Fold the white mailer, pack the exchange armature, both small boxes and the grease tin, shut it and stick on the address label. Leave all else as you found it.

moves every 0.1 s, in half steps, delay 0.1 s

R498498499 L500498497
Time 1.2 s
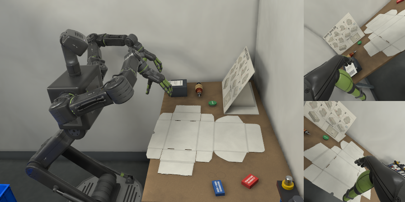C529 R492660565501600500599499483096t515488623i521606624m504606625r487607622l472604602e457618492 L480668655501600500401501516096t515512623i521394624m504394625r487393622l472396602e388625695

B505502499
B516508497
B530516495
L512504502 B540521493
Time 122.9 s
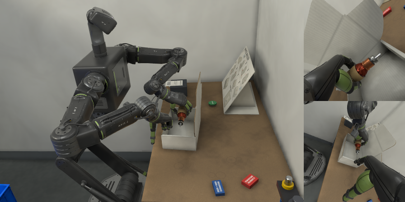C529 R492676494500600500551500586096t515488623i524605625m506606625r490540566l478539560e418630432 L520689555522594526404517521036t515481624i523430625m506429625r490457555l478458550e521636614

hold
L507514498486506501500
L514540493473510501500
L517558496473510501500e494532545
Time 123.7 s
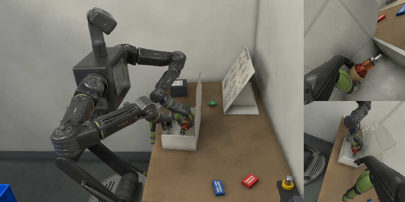C529 R492676494500600500551500586096t515488623i524605625m506606625r490540566l478539560e418630432 L525708552522597504406520526036t513481624i523431625m506429625r490457555l478458550e519645625

L500536500e494520498
L497514500e497510497
L496498502e500502500
Lt508459484
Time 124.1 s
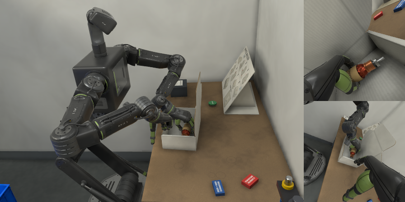C529 R492676494500600500552500586096t515488623i524605625m506606625r490540566l478539560e418630432 L525715551522597503406521526035t511480624i523431625m506429625r490457555l478458550e518649625

L499496504
hold
L499496502497494500500
L499496502494488501500
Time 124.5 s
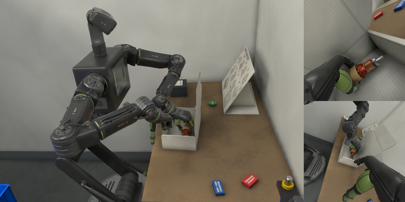C529 R492676494500600500551500586096t515488623i524605625m506606625r490540566l478539560e418630432 L525715552522598503406520526035t512480624i523431625m506429625r490457555l478458550e518649625

L499496502492486501500
L500496500492486501500t509459484
hold
hold
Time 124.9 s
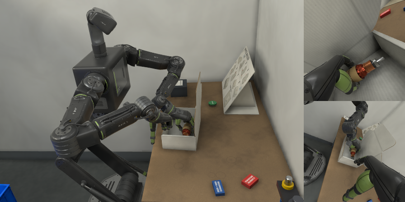C529 R492676494500600500551500586096t515488623i524605625m506606625r490540566l479539560e418630432 L525715552520598500403520515035t510480624i523431625m506429625r490457555l478458550e517652625

L499492502500500500500t512459484
hold
hold
L497494500
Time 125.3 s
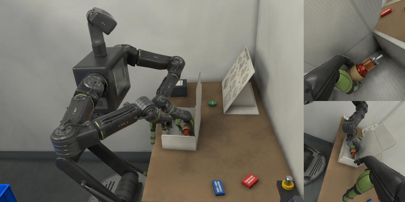C529 R492676494500600500551500586096t515488623i524605625m506606625r490540566l478539560e418630432 L526715552520598501403519515035t514481624i523431625m506430625r490457555l478458550e517652625

L497492503500500500500
hold
hold
hold
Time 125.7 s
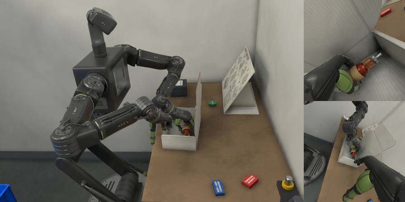C529 R492676494500600500552500586096t515488623i524605625m506606625r490540566l478539560e418630432 L525715552519598501403519515035t517481624i523431625m506431625r490457555l478458550e517652625

Rt500501500i500498501m500499500 Lt503459485i498521493m499517493
Rt500511501i500487501m500488500 L499498502t501479495i500511497m499509497
Rt499512501 Lt500501500i500499500m501500500
Rt499514501i500490500m500488500 L499498502t500502500i500498500m501498500
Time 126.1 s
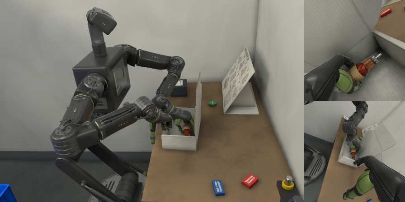C529 R492676494500600500551500586088t515495624i524596626m506599625r490540566l478539560e418630432 L525715552520598501403519515036t517481624i523430625m505430625r490457555l478458550e517652625

Rt500512500i500491499m500488500 Lt500504500i499496500m500496500
Rt500511500i500491500m500488500 Lt500510500i500490500m500490500r500502502l500501502
Ri500498500m500497500l500500499 Lt499510500i500487500m500487500r500501503l500501503
Rt501521498i499490500m500491499r500501498l500500498 Li501492500m500492500r500502507l501502506
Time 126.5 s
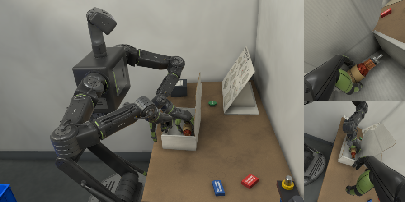C529 R492676494500600500551500586060t515510624i524584626m506585625r490540566l478539560e418630432 L526715552520598501403519515050t516487624i523422626m506422626r490458557l478459551e517652625

Rt501507500i500496500m500495500r500500499l500500499 Lt499506500i501498500m500495499r500500505l501501503
Rt501518497i499488499m500488498r500500498l501500498 Lt498505500r500501503
Rt500490501i501503500m500502501r500500502l501500501 Lr500500502l500500502
Rm500505501 Lm500497500r500500502
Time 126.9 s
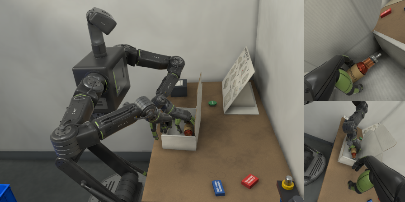C529 R491676494500600500551500586035t516526623i523576625m506576624r490540564l479539558e418631432 L525715552519598501403519515057t516490624i524417626m506418625r490459562l478460555e517652625

Rm500506501 Lr500500502
Lt498503500m500496500r500500502l500500502
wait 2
Lt498502500r500501501
Ll501501501
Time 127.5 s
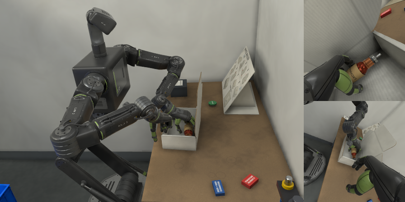C529 R491676494500600500551500586055t515512625i524582626m506582626r490540566l479539559e418631432 L525715552519598501403519515059t515491624i524417626m506417625r490460566l478460559e517652625

Lt499501500m501498500
hold
Lt500496500i500502500m500501500
Lt500491500i500504500m500504500r500499498l500499498
Lt501487499i499506499m500506499r500500497l501500497
Lm500505499r500500497l501500497
Li500505500m500505500r500500497l501500497
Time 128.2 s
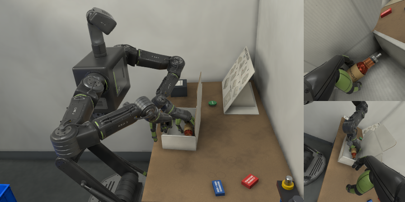C529 R492676494500600500551500586055t515512625i524582626m506582626r490540566l479539559e418631432 L526715552520598501403519515046t515481624i523420625m506421625r490460564l479461557e517652625

Lt499510501i500496501m500496501r500500502l500500502
Li500495500m500494500r500500502l500500502
R508502494500506500500 L496484502498500499500i500495500m500494500
R522506479500514500500 L497464500497500497500t500508501i500499500m500495500r500500502l500500502
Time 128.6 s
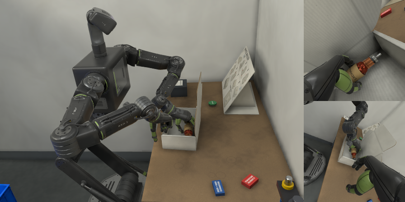C529 R492676494500600500552500586055t515512625i524582626m506582626r490540566l479539559e418630432 L525715552520598501403519515053t515485624i523417626m506418625r490460565l479461558e517652625

R533510470500520500500 L497440503497502500500t500503500m500499500
R535510467500520500500 L493424512497506503500t500500499i500501500m500501500e511456522
R534510468500520500500 L490420525499508507500t500499500e511446540
R534510468498522499500 L490420538498508512500t500499500e504444552
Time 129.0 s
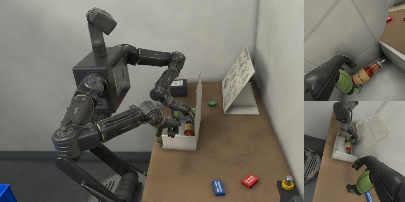C529 R499678487499600500563500577055t515512625i524582626m506582626r490540566l479539559e419631432 L524702553519598498403519517058t515490624i523417626m506416625r490460566l479461560e519646628

R534510468498522499500 L491430555500510516500m500501500
R534510468498520499500 L494446570503514521500
R535510470498520499500 L500466585507516524500
R537510471500520500500 L507482596505516525500e448460623
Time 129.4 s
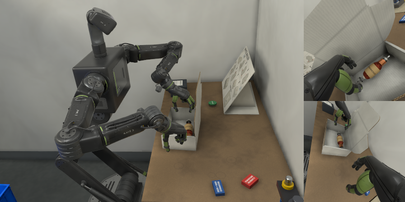C529 R507681479500600500575500566055t515512625i524582626m506582626r490540566l479539559e421633432 L522689566506600499404506526057t515489625i523417626m506417625r490460566l479461560e517635644

R536510472500522500500 L510490601504518527500
R534510474498522499500 L510492601504518524500
R534510474498520499500 L513494598503520518500
R534510474500520500500 L512498595501524511500
